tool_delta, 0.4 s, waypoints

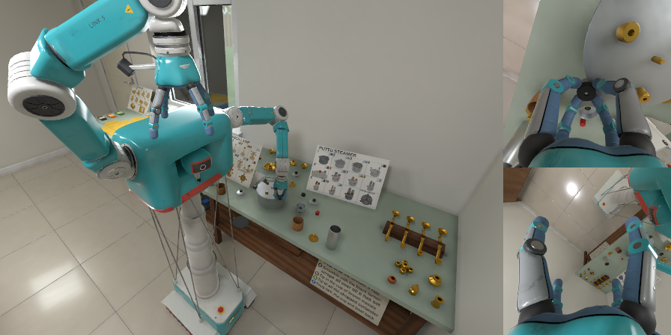R -138 183 455, 0 100 0, 62 0 79, 126, tips 0 -73 123, 72 0 123, 0 72 123, -72 0 123. L 159 859 1007, 1 100 0, -67 1 75, 25, tips 0 20 123, 20 0 124, 0 -18 123, -18 0 123. Base. Camera 970, 0 55 84, 100 0 0

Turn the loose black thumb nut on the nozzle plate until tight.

R501500500t500500500i500500500m500500500r500500500 L501502500500500417513t500505500i505500499m500492500r493500500
